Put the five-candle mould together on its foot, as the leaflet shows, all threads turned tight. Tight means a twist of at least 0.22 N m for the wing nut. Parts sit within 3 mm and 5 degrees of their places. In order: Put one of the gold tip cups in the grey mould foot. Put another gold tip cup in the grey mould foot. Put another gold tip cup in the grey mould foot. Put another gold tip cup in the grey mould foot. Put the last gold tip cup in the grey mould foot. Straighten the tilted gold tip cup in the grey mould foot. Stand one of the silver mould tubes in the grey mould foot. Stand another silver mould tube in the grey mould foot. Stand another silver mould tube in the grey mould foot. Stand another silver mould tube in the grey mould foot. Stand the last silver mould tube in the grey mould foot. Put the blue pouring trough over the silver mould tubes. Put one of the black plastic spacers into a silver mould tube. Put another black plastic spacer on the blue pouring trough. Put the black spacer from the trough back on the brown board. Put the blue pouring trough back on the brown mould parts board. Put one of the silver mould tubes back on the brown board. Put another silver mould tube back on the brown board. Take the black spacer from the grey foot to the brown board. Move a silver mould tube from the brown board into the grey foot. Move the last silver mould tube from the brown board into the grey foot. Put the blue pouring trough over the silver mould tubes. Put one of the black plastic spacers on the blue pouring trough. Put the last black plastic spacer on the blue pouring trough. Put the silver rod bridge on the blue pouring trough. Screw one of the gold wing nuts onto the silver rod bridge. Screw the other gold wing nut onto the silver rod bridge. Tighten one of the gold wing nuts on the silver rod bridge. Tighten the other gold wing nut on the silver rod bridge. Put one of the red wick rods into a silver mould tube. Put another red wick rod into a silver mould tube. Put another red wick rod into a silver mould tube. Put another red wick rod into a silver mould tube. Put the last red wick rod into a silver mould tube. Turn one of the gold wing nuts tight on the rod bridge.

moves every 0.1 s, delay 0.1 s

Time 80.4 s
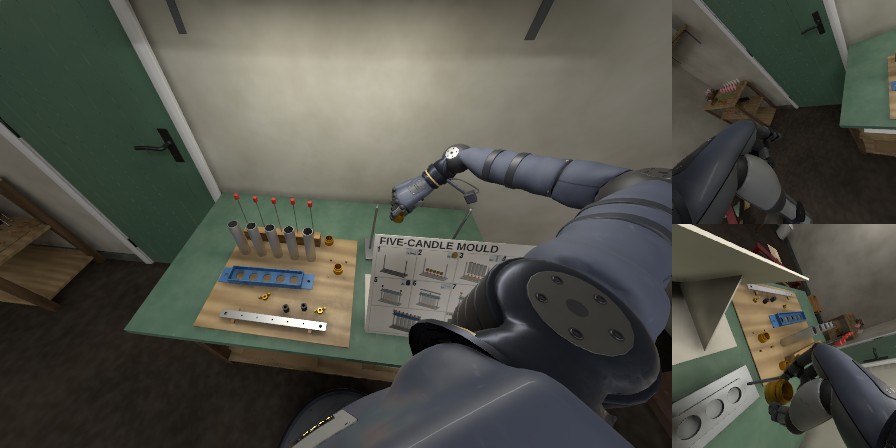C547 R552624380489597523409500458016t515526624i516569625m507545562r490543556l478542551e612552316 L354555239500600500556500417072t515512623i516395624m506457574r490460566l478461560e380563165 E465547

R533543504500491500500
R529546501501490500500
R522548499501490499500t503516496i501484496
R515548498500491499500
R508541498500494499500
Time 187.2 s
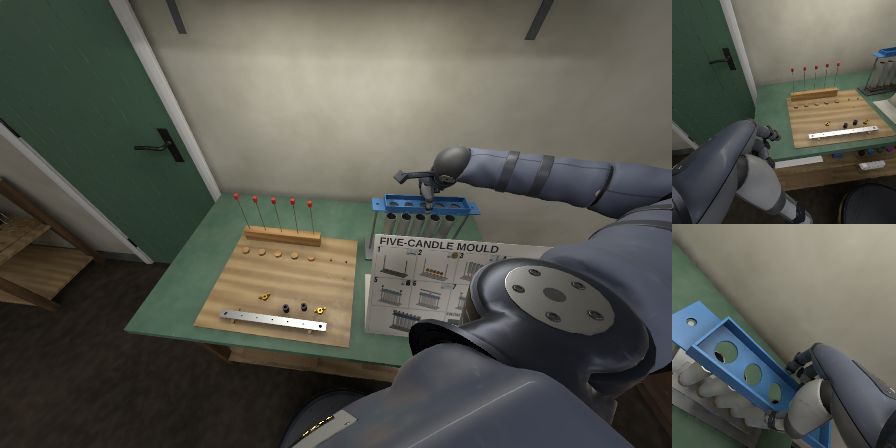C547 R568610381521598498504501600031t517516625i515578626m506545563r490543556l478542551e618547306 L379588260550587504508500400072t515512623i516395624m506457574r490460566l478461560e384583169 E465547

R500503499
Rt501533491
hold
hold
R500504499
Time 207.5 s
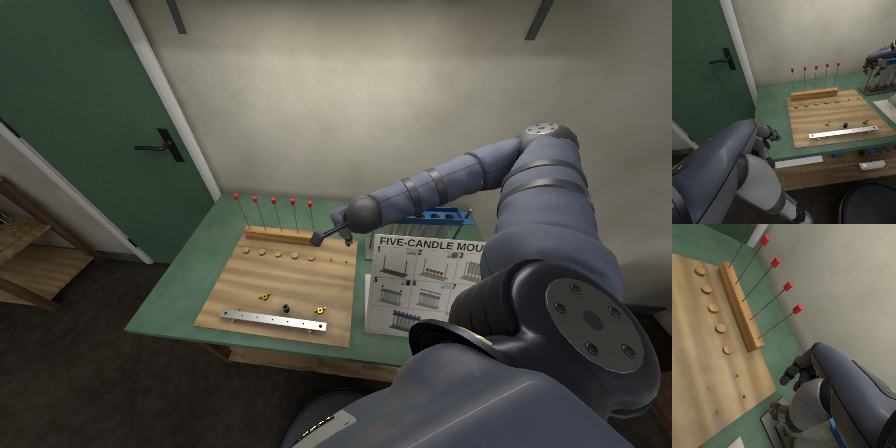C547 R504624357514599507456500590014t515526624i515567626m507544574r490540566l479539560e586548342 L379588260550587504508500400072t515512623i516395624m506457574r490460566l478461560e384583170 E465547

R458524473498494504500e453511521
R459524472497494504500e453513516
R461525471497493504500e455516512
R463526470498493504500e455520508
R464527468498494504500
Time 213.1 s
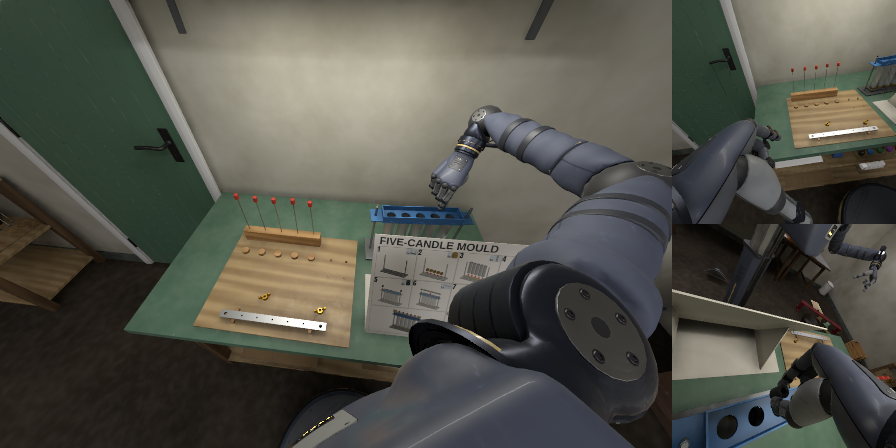C547 R580604375498600501434499425004t516533624i516559625m507545562r490543556l478542551e610552320 L379588260550587504508500400072t515512623i516395624m506457574r490460566l478461560e384583169 E465547

R525497505499492498500
R513499503500497498500
R510499502
R510499502500499498500
R510500502500498499500
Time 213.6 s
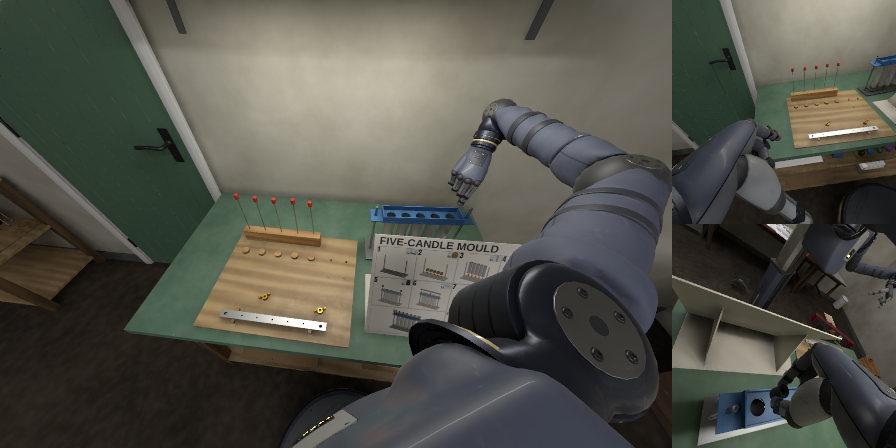C547 R592603377499600500443500418004t516533624i516559625m507545562r490543556l478542551e607551323 L379588260550587504508500400072t515512623i516395624m506457574r490460566l478461560e384583169 E465547

R511500502e497497503
R511499502500499499500e497497503
R511499502500499499500e497498503
R512500502e497490504 Le499500500
R516501502
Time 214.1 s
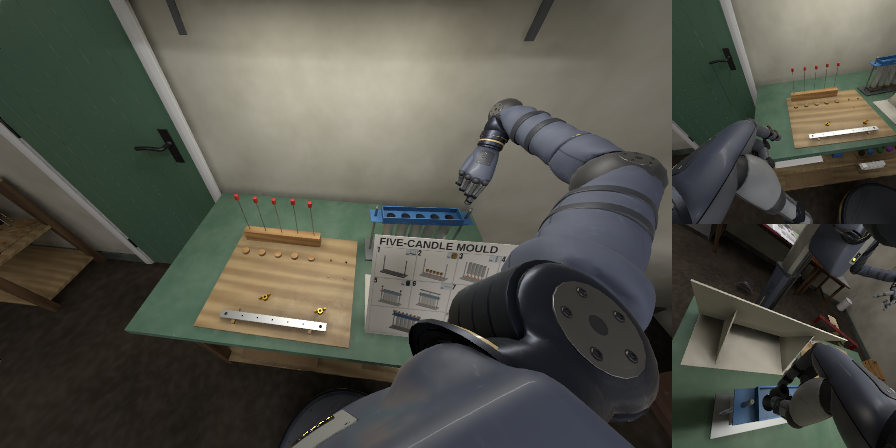C547 R597603378500600500445500417004t516533624i516559625m507545562r490543556l478542551e606551324 L379588260550587504508500400072t515512623i516395624m506457574r490460566l478461560e384583169 E465547

R520504503
R518512502
R508515500
R502510499
hold
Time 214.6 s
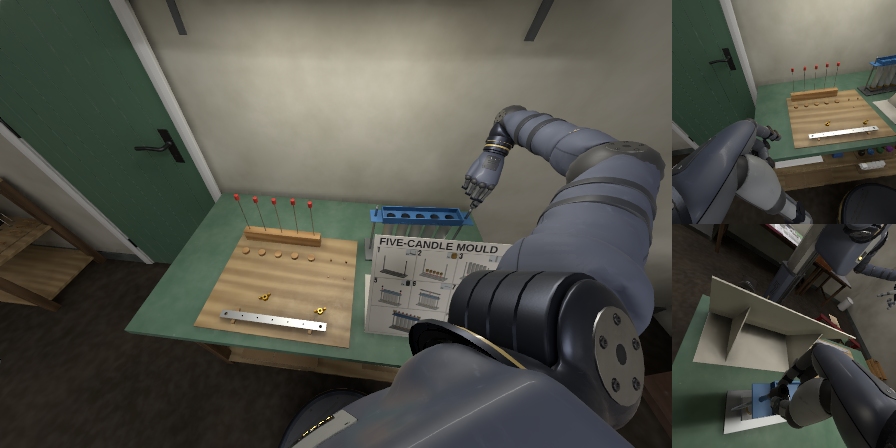C547 R603608379500600500445500417004t516533624i516559625m507545562r490543556l478542551e604548326 L379588260550587504508500400072t515512623i516395624m506457574r490460566l478461560e384583169 E465547

hold
hold
hold
hold
R500500499
R500502499
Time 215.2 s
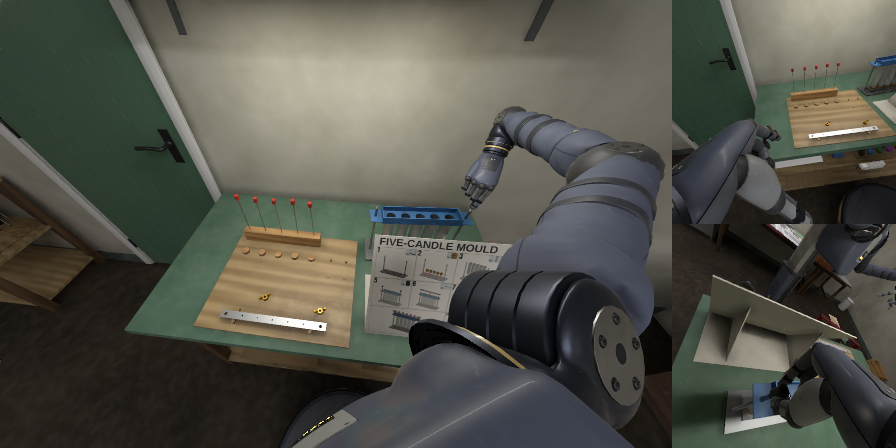C547 R603608379501600500445500417004t516533624i516559625m507545562r490543556l478542551e604548326 L379588260550587504508500400072t515512623i516395624m506457574r490460566l478461560e384583169 E465547

R500503499e501503500
R500505500e500504500
R500505500e500503501
R500503500e500501501
Re500500500 L500500500
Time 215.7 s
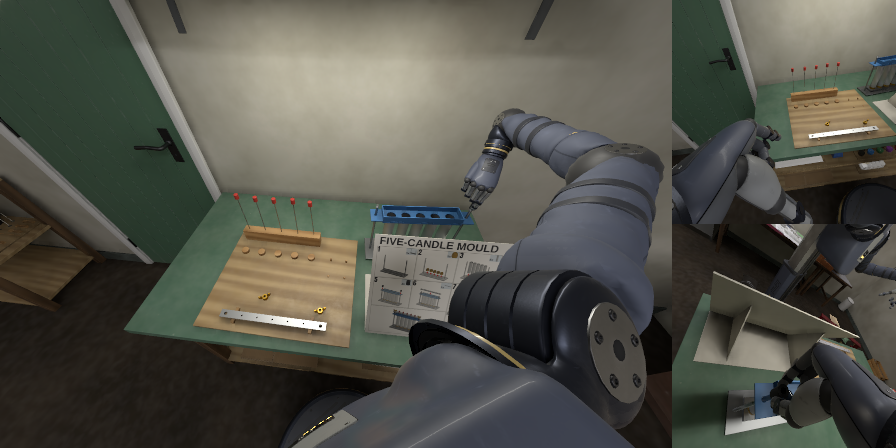C547 R603610378501600500445500417004t516533624i516559625m507545562r490543556l478542551e605549326 L379587260550587504508500400072t515512623i516395624m506457574r490460566l478461560e384583169 E465547

hold
hold
R500502500
R500504500
R500505500
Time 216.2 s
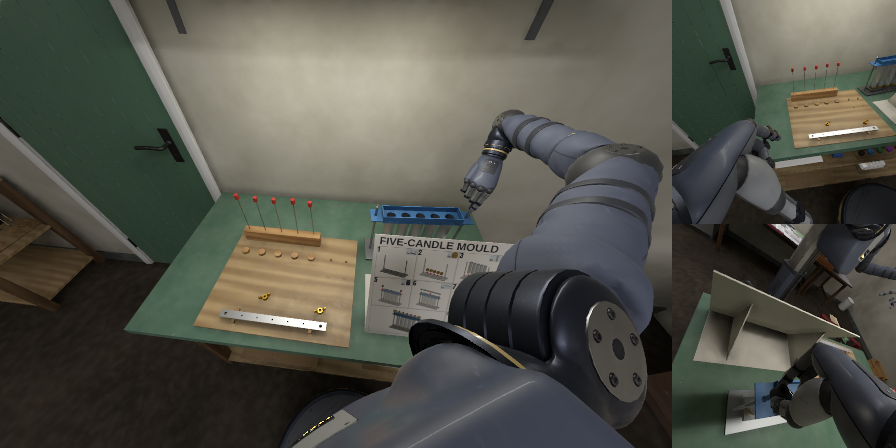C547 R603610379501600500445500417004t516533624i516559625m507545562r490543556l478542551e605549326 L379588260550587504508500400072t515512623i516395624m506457574r490460566l478461560e384583169 E465547

R500504500
hold
hold
hold
R501506500
R501512501
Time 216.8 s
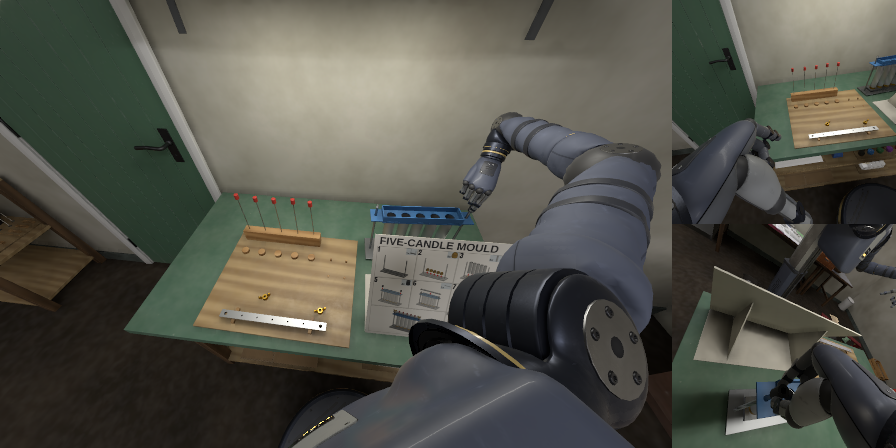C547 R603612379501600500445500417004t516533624i516559625m507545562r490543556l478542551e604549327 L379588260550587504508500400072t515512623i516395624m506457574r490460566l478461560e384583169 E465547

R501514501
R501513500
R501510500
R500507500
hold
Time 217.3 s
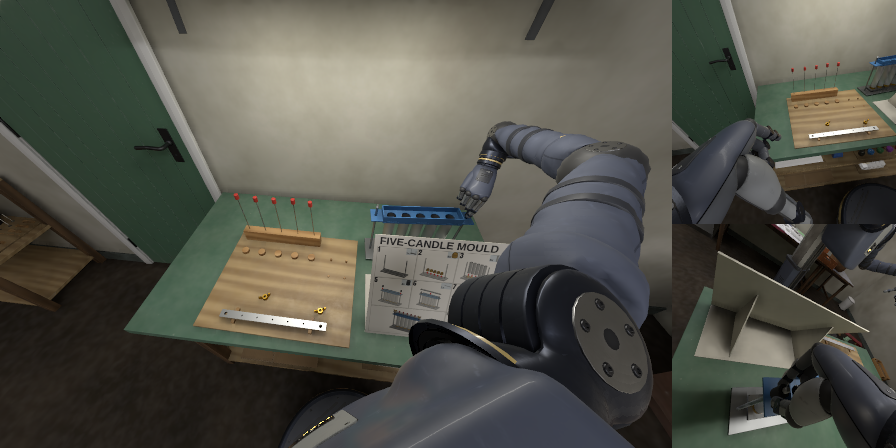C547 R603618379500600500445500417004t515533624i516560625m507545562r490543556l478542551e602549329 L379588260550587504508500400072t515512623i516395624m506457574r490460566l478461560e384583169 E465547

hold
R500500500
hold
Rt501510497i502490497
Rt500503499i500497499
Rt500499500i500501500
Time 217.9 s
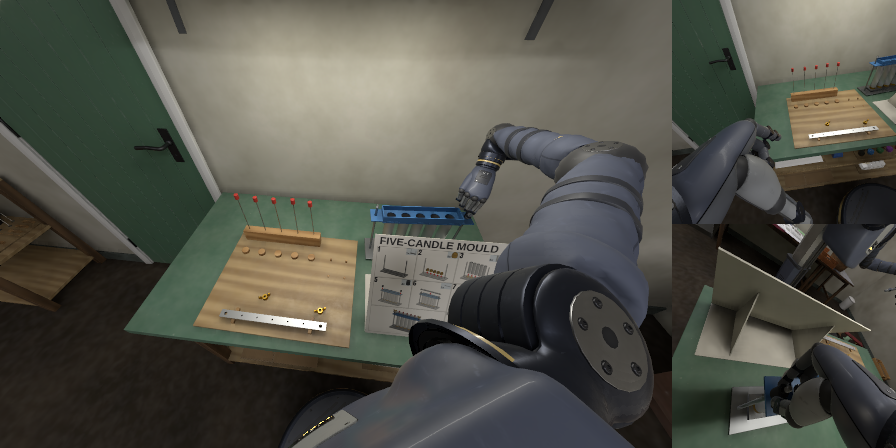C547 R603619379501600500445500417004t515533624i516560625m507545562r490543556l478542551e602549329 L379588260550587504508500400072t515512623i516395624m506457574r490460566l478461560e384583169 E465547

Rt500498500i499502500
Rt501497500i500503500
Rt501496500i500504500
Rt500497500m500500501
Rt500497500m500500502r500499502l500499501
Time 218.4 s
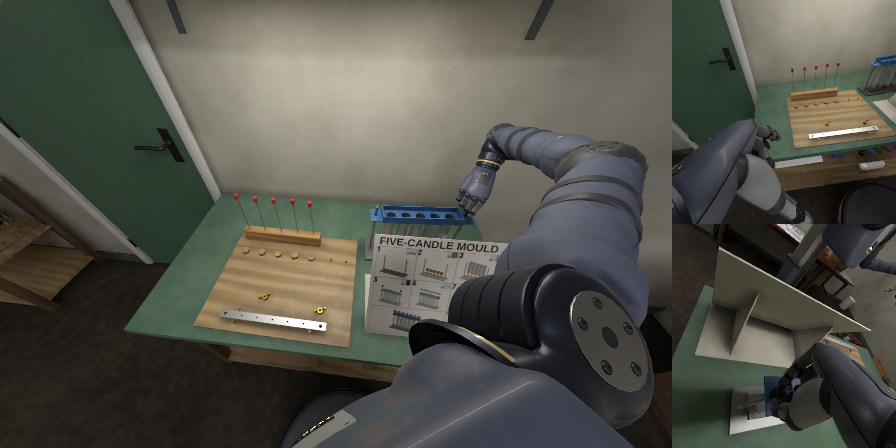C547 R603619379501600500445500417011t516529624i515565625m507545562r490543556l478542551e602549329 L379588260550587504508500400072t515512623i516395624m506457574r490460566l478461560e384583169 E465547

Ri500501500m500498507r500498506l501498505
Ri500501500m499499508r500498504
R500499500m499499504r500498506
R500491500m500500502r500499505l500500504e504502496
R499482499m500500502r500499505l500500504e507503494
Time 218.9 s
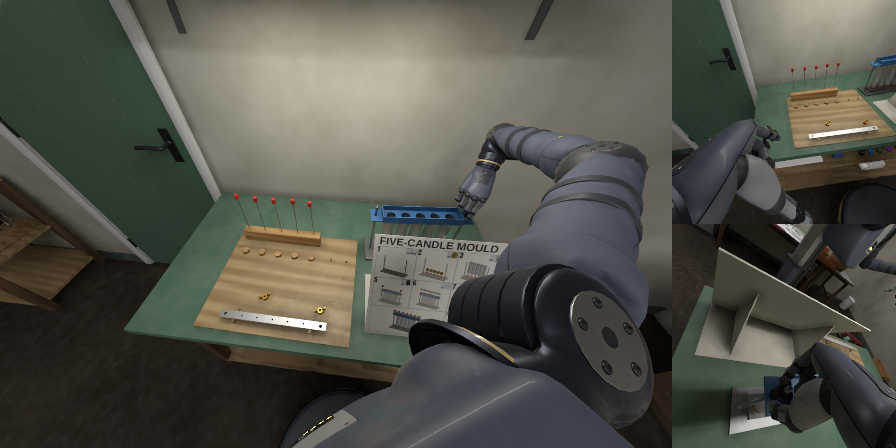C547 R603618379501600500445500417013t516527624i515567626m506544569r490540562l479539556e602549329 L379588260550587504508500400072t515512623i516395624m506457574r490460566l478461560e384583169 E465547

R493477499r500500502e508502492
R484476499m500500502r500500501e507501493
R472477498m500500502
R462479498m500500502
R455482498m500500502
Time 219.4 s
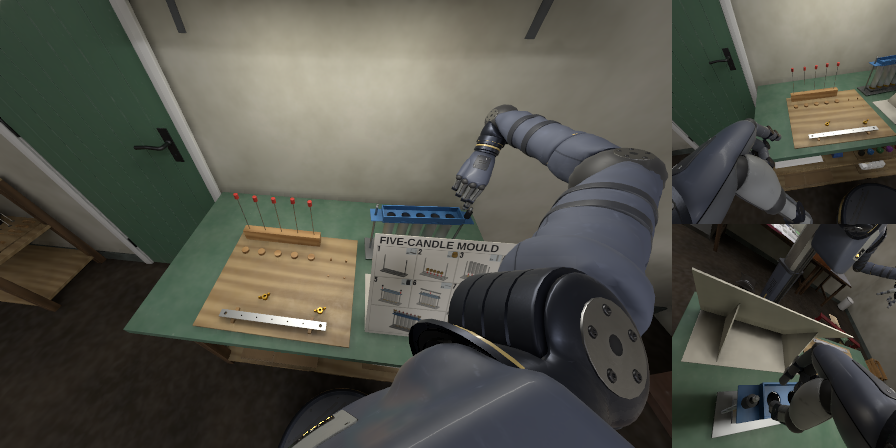C547 R594606378501600500445501417013t516527624i515567626m506543572r490540566l478539559e606550325 L379587260550587504508500400072t515512623i516395624m506457574r490460566l478461560e384583169 E465547

R453486498
R452489498m500500501
R452489498
R454486497
R459483496
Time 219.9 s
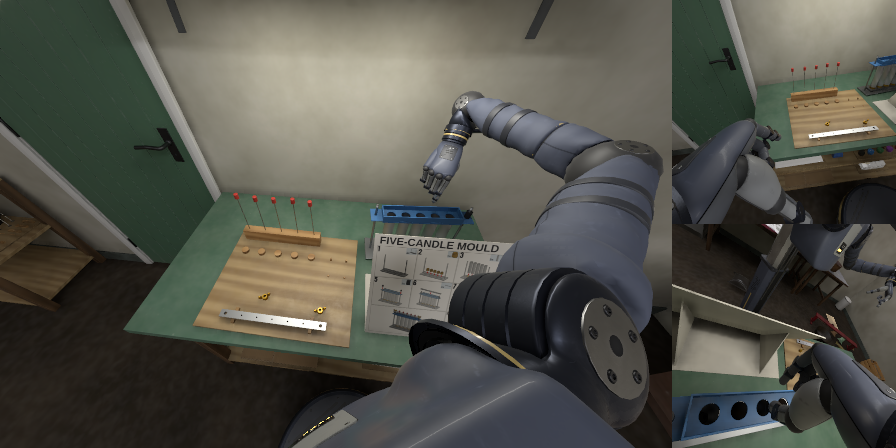C547 R569599377501600500445501417013t516527624i515567626m506543574r490540566l478539559e604548327 L379587260550587504508500400072t515512623i516395624m506457574r490460566l478461560e384583169 E465547

R469483496
R480485496
R491491497
R498497499
hold
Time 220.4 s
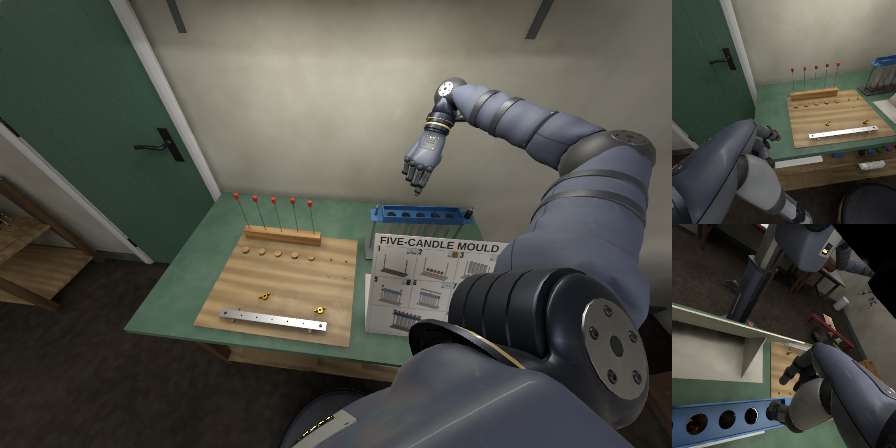C547 R557592376501600500445501417013t516527624i515567626m506543574r490540566l478539559e601545330 L379587260550587504508500400072t515512623i516395624m506457574r490460566l478461560e384583169 E465547

hold
R510504499502502503500
R521509498504504505500
R535512498507506507500
R545512499509508509500
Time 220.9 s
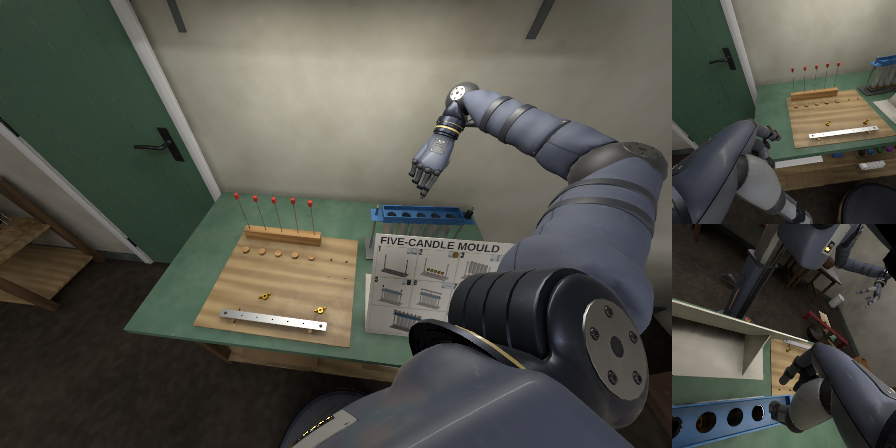C547 R563594375496600504442501419013t516527624i515567626m506543574r490540566l478539559e605548326 L380587260550587504508500400072t515512623i516395624m506457574r490460566l478461560e384583169 E465547

R550511501509509511500
R550511503509509511500
R549513503510509510500
R548517503510509509500
R544521503509508509500
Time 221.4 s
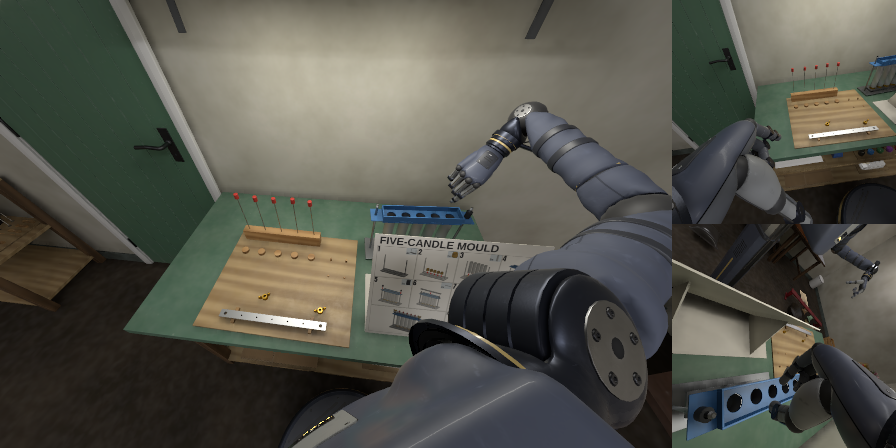C547 R589601377479595524429502430013t516527624i515567626m506543574r490540566l478539559e615559310 L379587260550587504508500400072t515512623i516395624m506457574r490460566l478461560e384583169 E465547

R539525502508508509500
R528527501508507508500
R517527501507506506500
R507526500
R502523500
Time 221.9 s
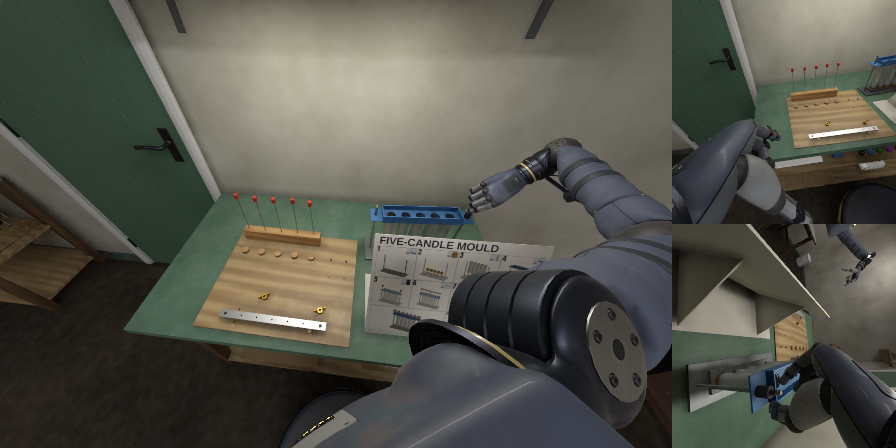C547 R604614378470587540420500440013t516527624i515567626m506543574r490540566l478539559e618565303 L379587260550587504508500400072t515512623i516395624m506457574r490460566l478461560e384583169 E465547

R500514500
R500505500500500500500t499500500
hold
Ri499502500
hold
hold
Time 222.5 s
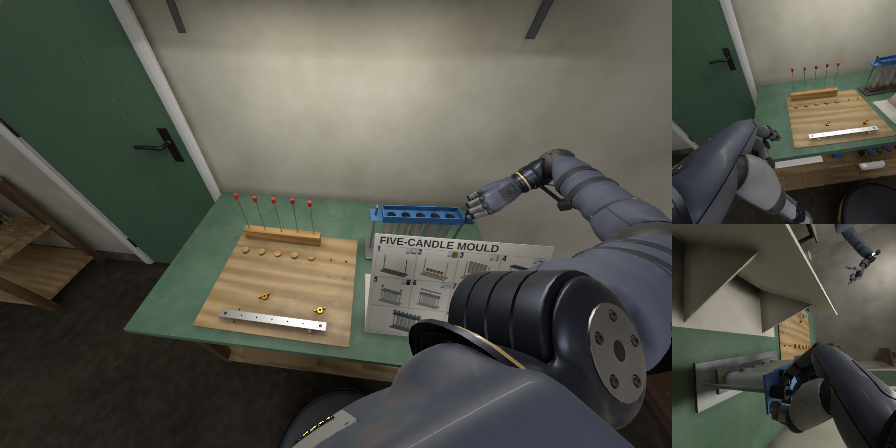C547 R604619378470587540420500440012t515527624i515566625m506543574r490540566l478539559e618566303 L379587260550587504508500400072t515512623i516395624m506457574r490460566l478461560e384583169 E465547

R499499500
R498499500
hold
Ri499503501
Ri499504501
hold
Rt500504500i500497500
Ri500496500
Rt500504500i500496500
Rt500504500i500495500
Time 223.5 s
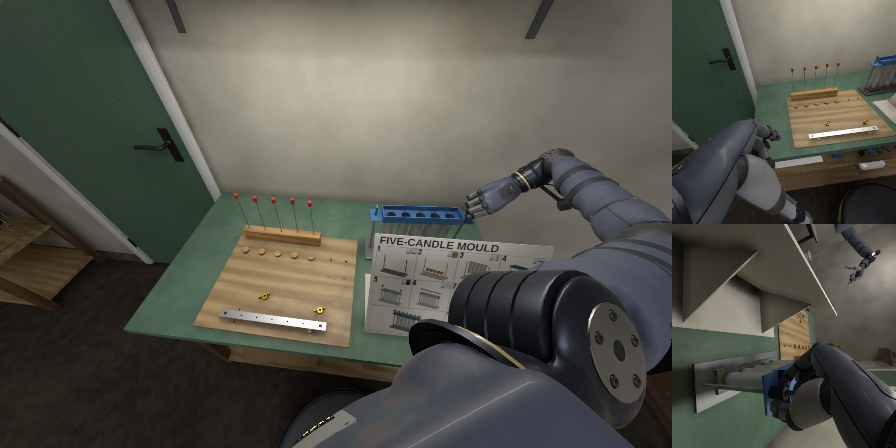C547 R604619378470587540420500440008t515530624i515562625m506543574r490540566l478539559e618566303 L379587260550587504508500400072t515512623i516395624m506457574r490460566l478461560e384583169 E465547

Ri500495500
Rt500501499i500498499
Rt501506498i501493497m500500498r500500499l501500499
Rt501512496i502488495m500500497r500500497l501500497
Rt501513496i502487495
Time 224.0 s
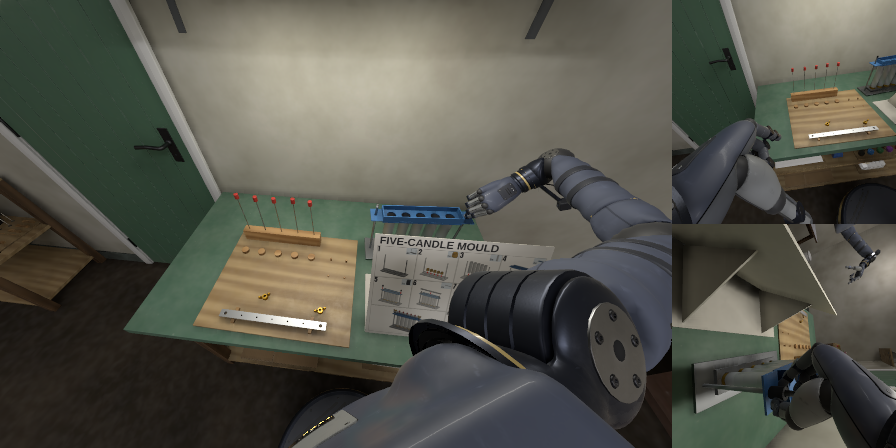C547 R604619378470587540420500440005t515532624i516560625m506544573r490540565l479539559e618566303 L379587260550587504508500400072t515512623i516395624m506457574r490460566l478461560e384583169 E465547

R500498500i502488496m500500497r500500497
R500494500m500500497r500500497l501500498
R500490500m500500497l501500498
R500487500m500500497r500500497l500500498
R501485499m500500497r500501497l500500498
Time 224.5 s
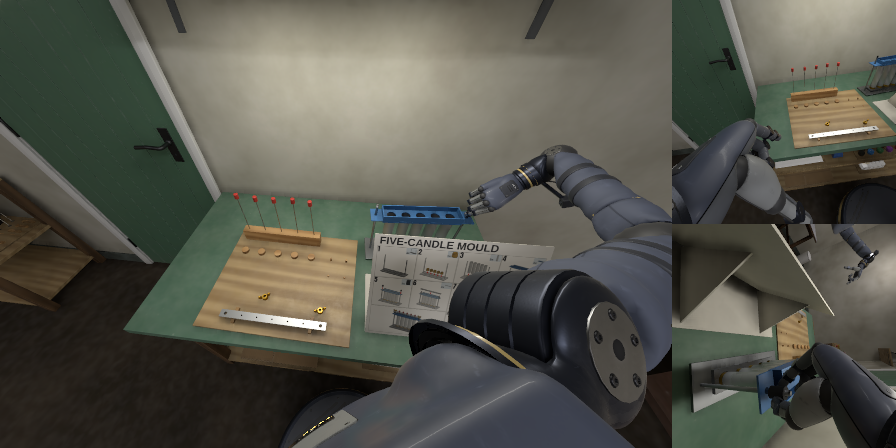C547 R603616378470587540420500440004t515533623i516560625m507544569r490540561l479540555e618566302 L379587260550587504508500400072t515512623i516395624m506457574r490460566l478461560e384583169 E465547

R501485500
R500485500m500500497r500501498l500501498
R500485500
R500486500
R500490500m500501498r500501499l500501499
